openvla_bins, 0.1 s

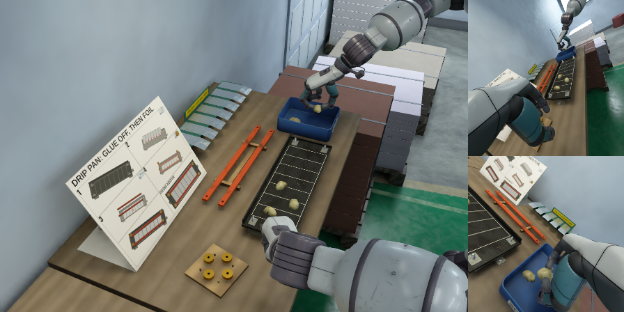R 297 -171 1577, 0 78 62, -99 -7 9, 11, tips 25 35 134, 27 76 136, 9 56 78. L 99 229 978, -3 65 76, 20 75 -64, 34, tips 21 -31 153, 30 -85 155, 6 -85 154. Base. Camera 962, 0 -77 -64

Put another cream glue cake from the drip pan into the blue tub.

131 125 141 128 136 131 0 128 128 128 128 128 128 128 128 128 128 128 128 128 128 128 73 128 128 128 128 128 128 128 128 128 128 128 128
